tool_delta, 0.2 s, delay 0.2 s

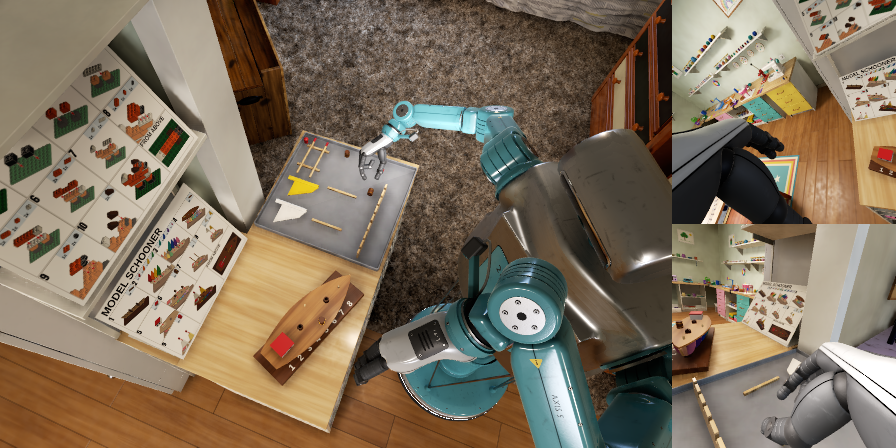R 112 1135 777, -4 79 -61, -98 -15 -13, 14, tips 15 26 124, 15 67 125, 6 43 73. L 89 603 110, 0 100 0, 94 0 33, 96, tips 15 12 123, 21 -106 124, 4 -106 125. Base. Camera 1273, 0 88 47, 100 0 0

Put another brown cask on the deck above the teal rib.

R464484522486511530501t500499500i500501500m500500500 L500500500 B500500500
